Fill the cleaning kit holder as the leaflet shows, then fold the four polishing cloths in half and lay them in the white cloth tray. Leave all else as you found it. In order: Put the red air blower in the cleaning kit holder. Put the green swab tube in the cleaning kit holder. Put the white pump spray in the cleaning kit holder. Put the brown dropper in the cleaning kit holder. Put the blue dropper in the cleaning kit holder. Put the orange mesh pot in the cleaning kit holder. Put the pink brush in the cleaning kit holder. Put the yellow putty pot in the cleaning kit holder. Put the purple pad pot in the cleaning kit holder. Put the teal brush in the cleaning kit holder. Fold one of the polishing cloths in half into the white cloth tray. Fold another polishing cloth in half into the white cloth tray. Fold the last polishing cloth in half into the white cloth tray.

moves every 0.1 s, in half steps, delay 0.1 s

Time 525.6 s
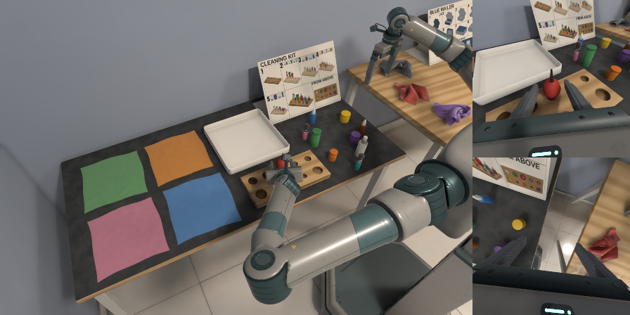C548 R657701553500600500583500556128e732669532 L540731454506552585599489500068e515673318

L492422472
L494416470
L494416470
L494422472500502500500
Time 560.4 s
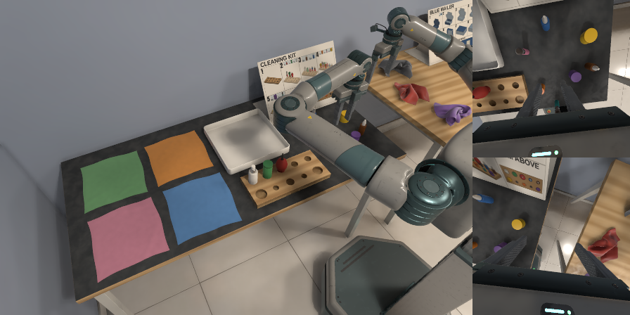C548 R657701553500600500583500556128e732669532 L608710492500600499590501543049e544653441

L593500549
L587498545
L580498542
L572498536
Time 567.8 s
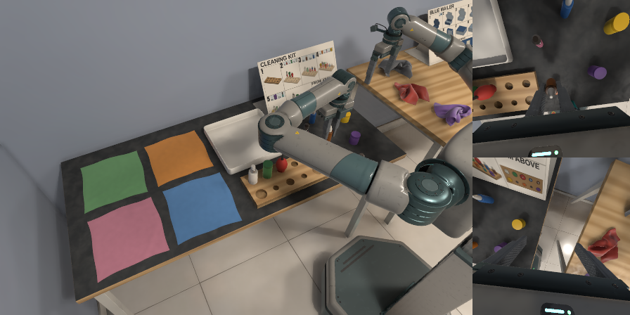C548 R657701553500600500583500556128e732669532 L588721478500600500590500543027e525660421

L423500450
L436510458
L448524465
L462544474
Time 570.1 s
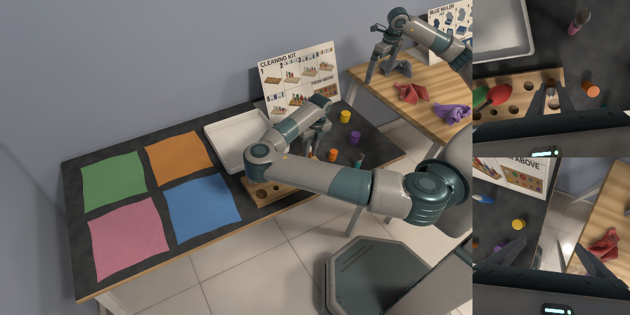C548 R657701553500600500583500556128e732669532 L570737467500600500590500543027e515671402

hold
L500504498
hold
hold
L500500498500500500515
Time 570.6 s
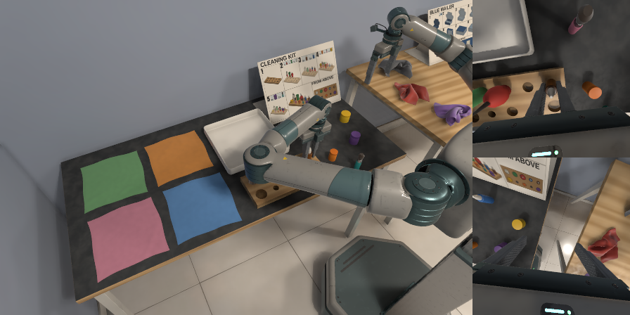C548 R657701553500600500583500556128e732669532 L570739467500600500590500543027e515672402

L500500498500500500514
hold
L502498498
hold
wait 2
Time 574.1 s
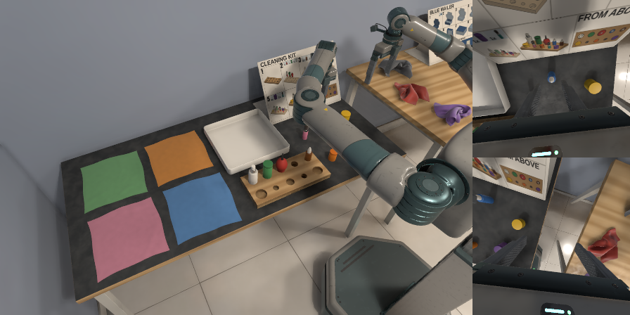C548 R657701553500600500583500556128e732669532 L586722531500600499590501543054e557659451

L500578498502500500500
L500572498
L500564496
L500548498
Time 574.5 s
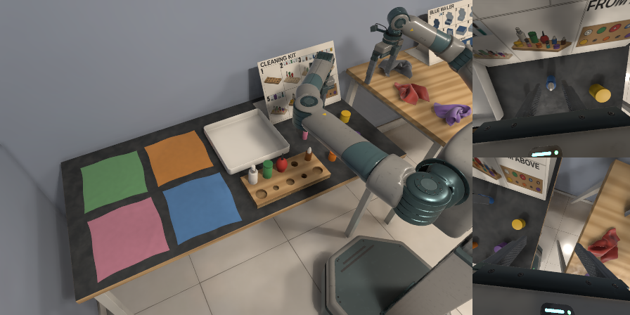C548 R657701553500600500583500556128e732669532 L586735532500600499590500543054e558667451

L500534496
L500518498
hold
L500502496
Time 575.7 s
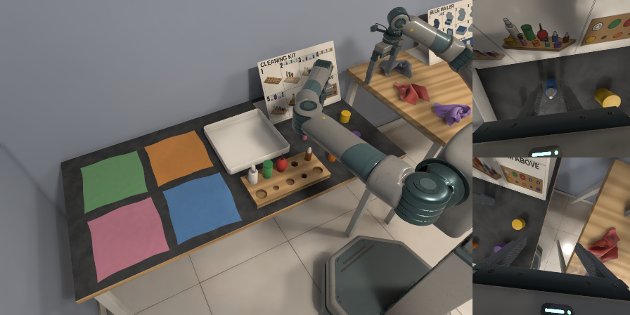C548 R657701553500600500583500556128e732669532 L586741532500600500590500543046e558670451

hold
L500498496500500500496
hold
L500498498502500500496
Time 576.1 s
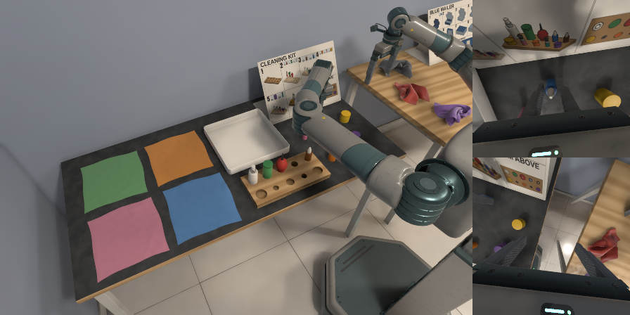C548 R657701553500600500583500556128e732669532 L586741532500600500590500543038e558670451

hold
L500498498500500500496
L500498496500500500500
L500498496500500500496
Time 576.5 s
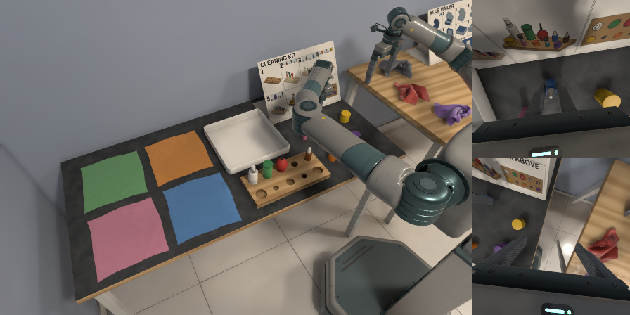C548 R657701553500600500583500556128e732669532 L586741532500600500590500543030e558670451

hold
L500496496500500500496
hold
hold
L500498498
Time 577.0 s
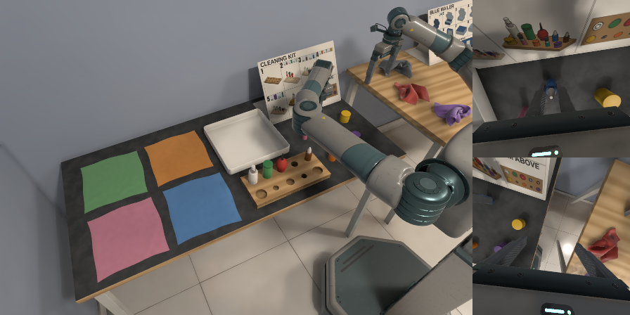C548 R657701553500600500583500556128e732669532 L586741532500600500590500543027e558670451

hold
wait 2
L500486496
L500472496
L500448496
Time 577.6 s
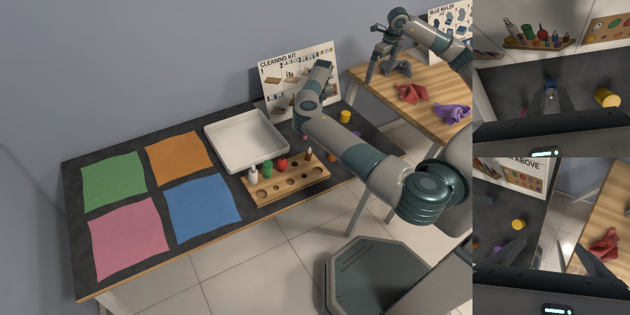C548 R657701553500600500583500556128e732669532 L586740532500600500590500543027e558669451

L500426498
L500404498
L500392498
L502392496
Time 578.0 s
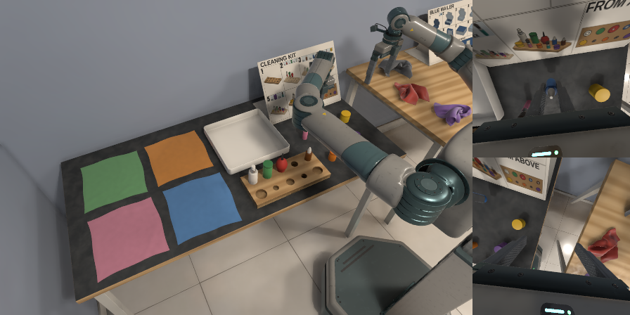C548 R657701553500600500583500556128e732669532 L586730532500600500590500543027e557664451

L500400494
L497418490
L493440484
L488464471
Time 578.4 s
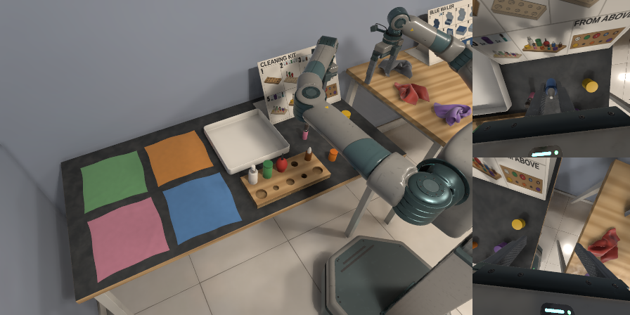C548 R657701553500600500583500556128e732669532 L586715531500600500590500543027e557655451

L482482457
L475492439
L468496424
L463496408
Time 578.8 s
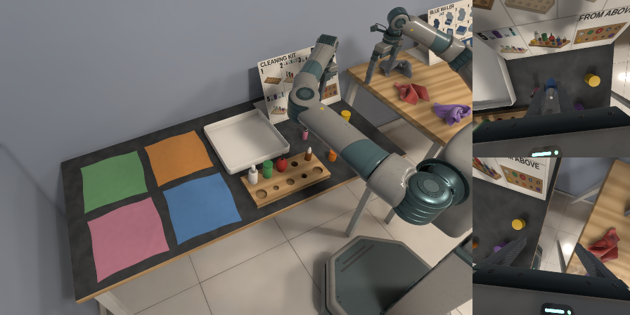C548 R657701553500600500583500556128e732669532 L583712525500600500590500543027e552653447

L458498398
L454498386
L449498379
L447498373
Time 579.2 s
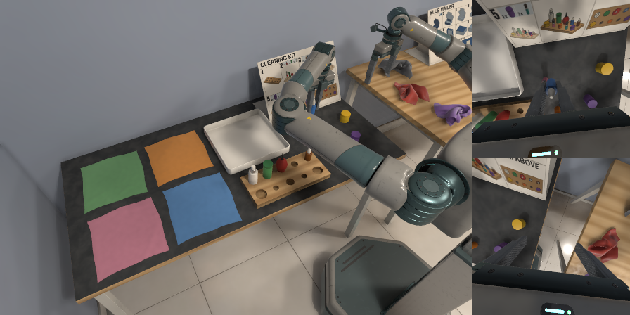C548 R657701553500600500583500556128e732669532 L576712509500600501590500543027e538654436

L445498369
L445498369
L447498369
L449498375
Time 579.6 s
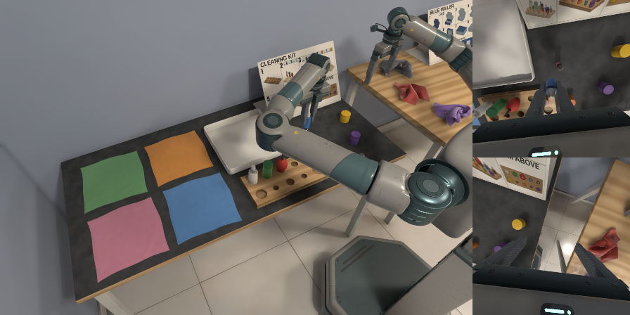C548 R657701553500600500583500556128e732669532 L568712490500600501590500543027e524655420

L451498383e446502397
L456498392e454502402
L461498404e463500412
L465500418
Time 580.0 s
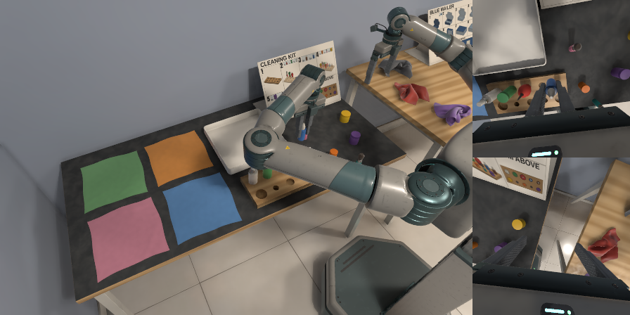C548 R657701553500600500583500556128e732669532 L560711472500600501590500543027e515656403

L472500433
L479506449
L488518465
L493534478
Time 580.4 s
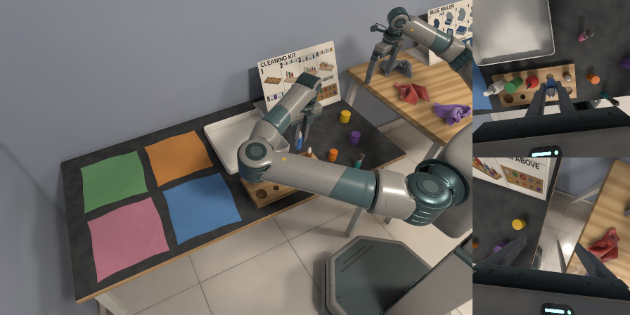C548 R657701553500600500583500556128e732669532 L555712462500600500590500543027e511656391

L497552490
L498566496
L500576496
L500576498
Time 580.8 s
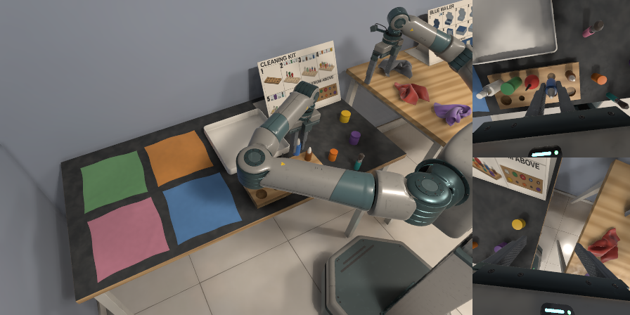C548 R657701553500600500583500556128e732669532 L555720460500600499590500543027e510660389

L502572496
L502556498
L502542498
hold
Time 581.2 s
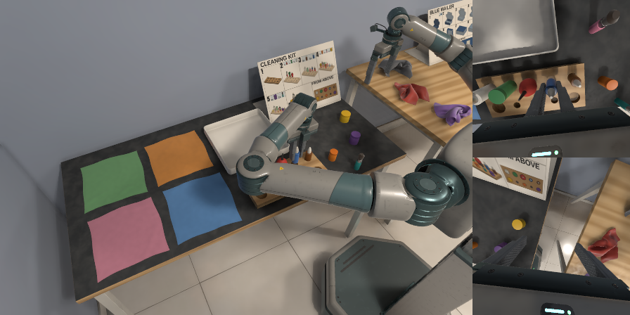C548 R657701553500600500583500556128e732669532 L555731460500600500590500543027e510667388

hold
L500502498
hold
hold
hold
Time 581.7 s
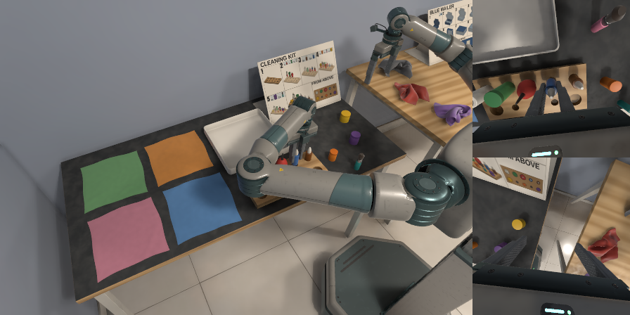C548 R657701553500600500583500556128e732669532 L555734460500600500590500543027e510669388

hold
L502500500
hold
L502504500
L500508498
L500512498
L500514498
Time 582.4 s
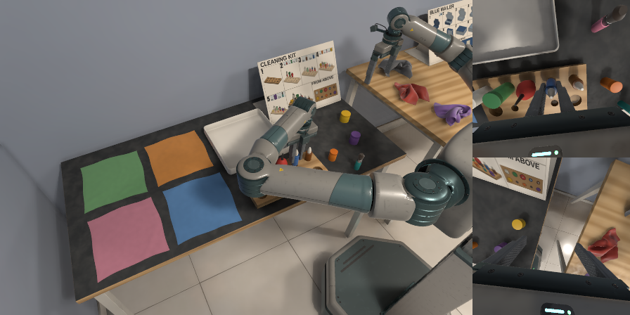C548 R657701553500600500583500556128e732669532 L555735460500600500590500543027e510669388

L500516498
L502516498
L502514498e500500502
L502510498e500500502
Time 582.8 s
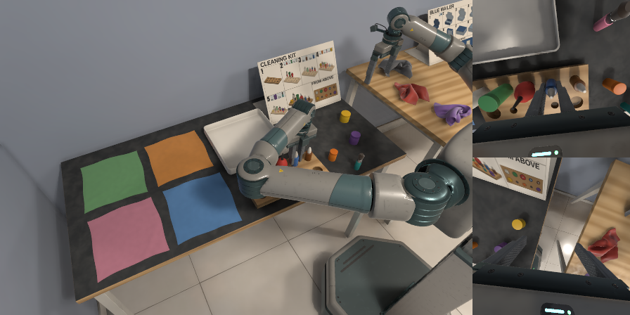C548 R657701553500600500583500556128e732669532 L555738460500600500590500543027e510671388

L500506498
hold
hold
hold
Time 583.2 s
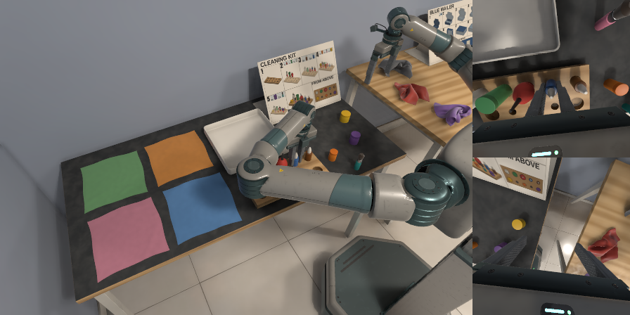C548 R657701553500600500583500556128e732669532 L555739460500600500590500543027e510670388

hold
L502498500500500500515
L502498500500500500513
hold
hold
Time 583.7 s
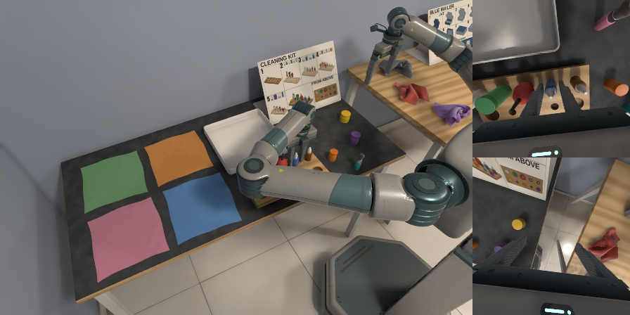C548 R657701553500600500583500556128e732669532 L555739460500600500590500543040e510671388

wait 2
L500486498
L500470498
L500444498
L502424498
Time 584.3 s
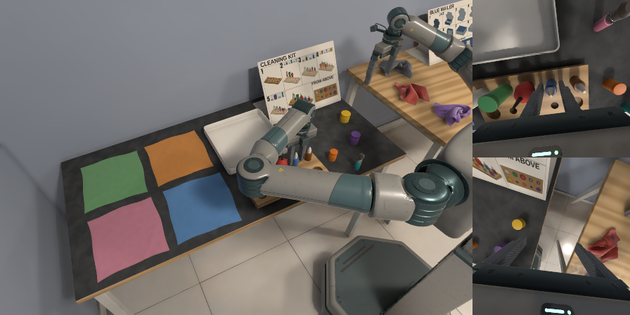C548 R657701553500600500583500556128e732669532 L555737460500600500590500543040e510670388

L500408498
L502404498500500500504
L508416500
L520436503500500500503
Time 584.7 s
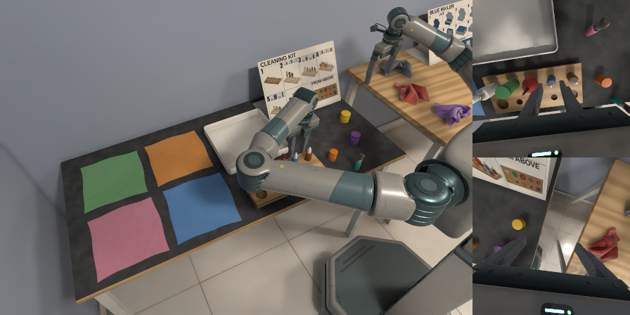C548 R657701553500600500583500556128e732669532 L555721460500600500590500543044e510662388

L538460508
L557480513500500500503
L579492518
L593498521500500500504e530492578
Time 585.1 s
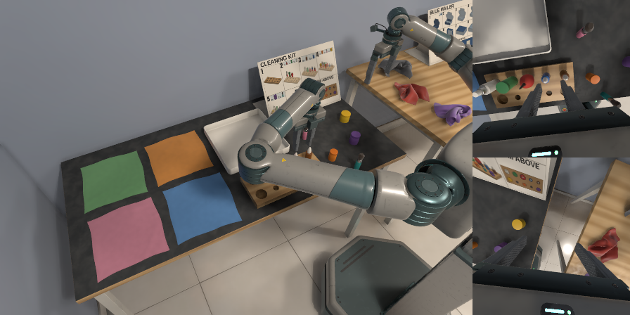C548 R657701553500600500583500556128e732669532 L562717462500600500590500543050e512659395

L608498526
L614500528500500500503
L616504528
L612512526
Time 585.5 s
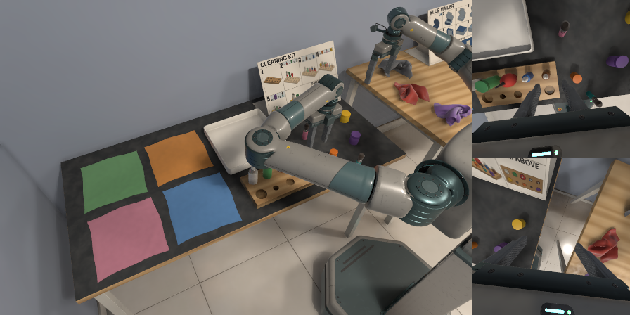C548 R657701553500600500583500556128e731669532 L577717466499600500590501543057e516658405

L600528524
L587542519
L565558514
L547568509
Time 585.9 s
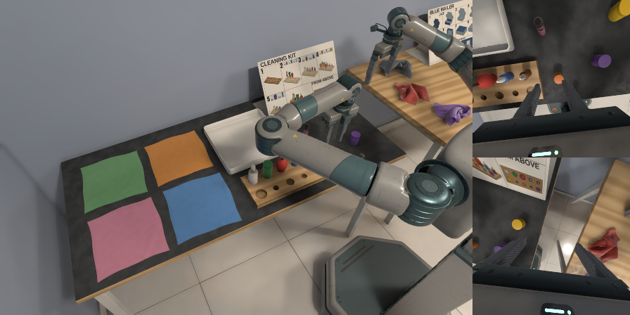C548 R657701553500600500583500556128e731669532 L594723470499600500590501543057e526661421

L526576505
L512576501
L504572498
L502564496
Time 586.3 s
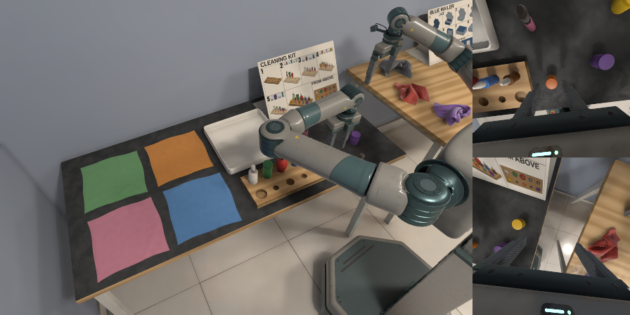C548 R657701553500600500583500556128e731669532 L597733471499600500590501543057e528667424

L500548496
L500534498
L500518498
hold
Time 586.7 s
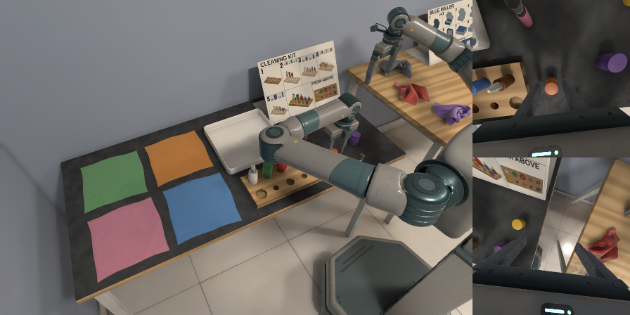C548 R657701553500600500583500556128e732669532 L597741471500600500590500543057e528673423

hold
hold
hold
L500498498500500500496
hold
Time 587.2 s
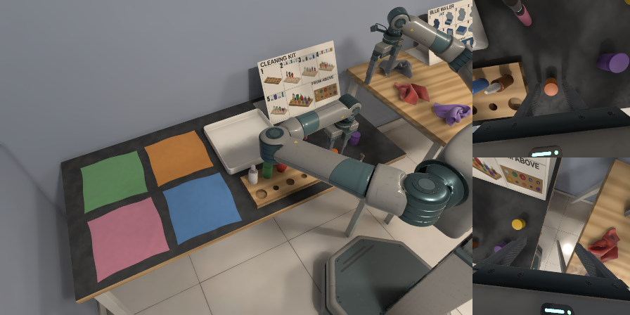C548 R657701553500600500583500556128e732669532 L598742471500600500590500543053e528674423

L498498498500500500496
hold
L498498498500500500496
hold
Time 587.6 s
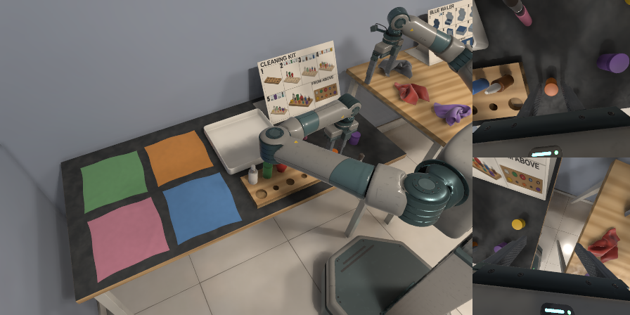C548 R657701553500600500583500556128e732669532 L597742471500600500590500543045e528674423

L500498498500500500496
hold
L500498496500500500496
Le498494498
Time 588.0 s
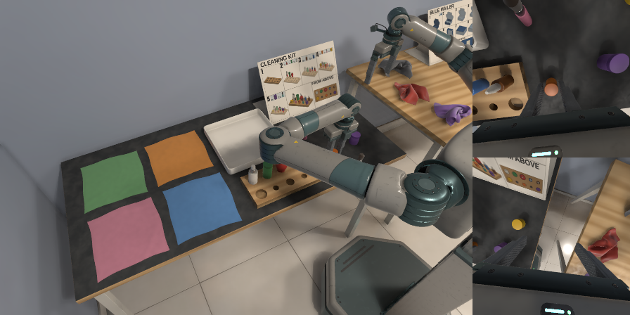C548 R657701553500600500583500556128e732669532 L597742471500600500590501543037e528674423

L500498496502500500496
hold
L502500498500500500496
hold
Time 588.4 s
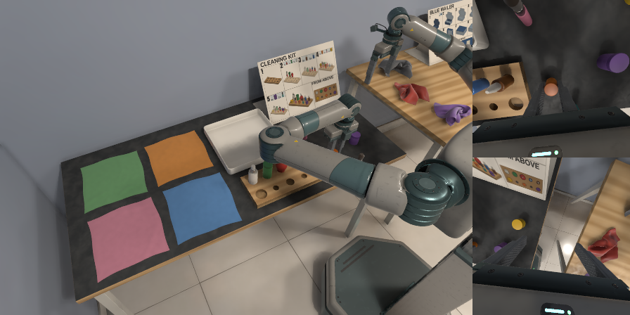C548 R657701553500600500583500556128e732669532 L597742471500600500590500543032e528673423

hold
L500500498500500498506
hold
hold
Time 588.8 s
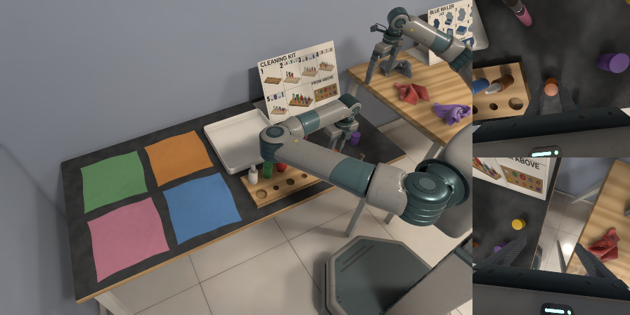C548 R657701553500600500583500556128e732669532 L597742471500600499590501543032e528673423

hold
L500486498
L500470498
L500446498
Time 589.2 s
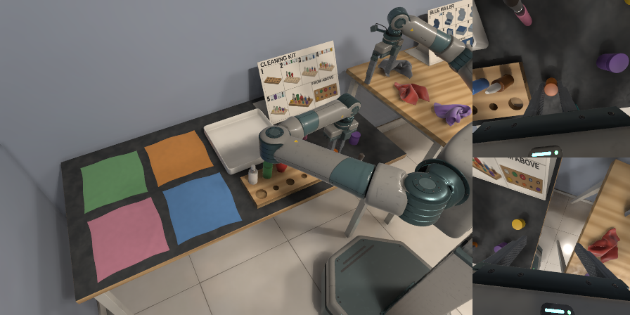C548 R657701553500600500583500556128e732669532 L597741471500600500590500543032e528673423

L500430496
L494428494
L485438489
L473460477
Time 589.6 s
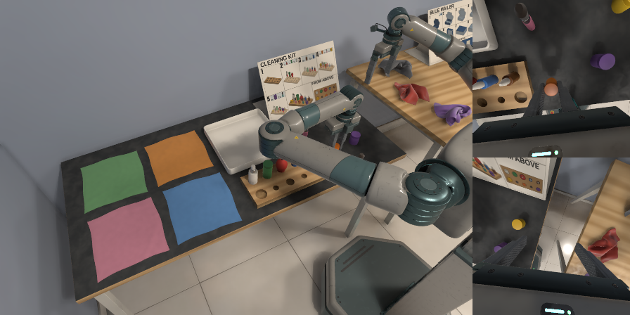C548 R657701553500600500583500556128e732669532 L597731471500600500590500543032e527668423

L458478468
L441492455
L427496448
L414498439
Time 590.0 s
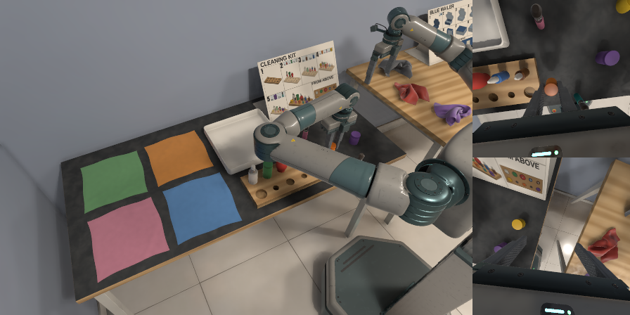C548 R657701553500600500583500556128e732669532 L590728466500600500590500543032e523665417

L406498431
L398500426e447494379
L393500422
L393498422
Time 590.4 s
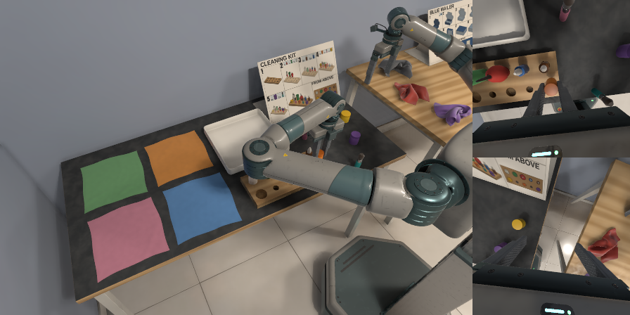C548 R657701553500600500583500556128e732669532 L573728455501600500590500543032e512664395

L398498424
L404498429500500502500
L410500435
L423510444
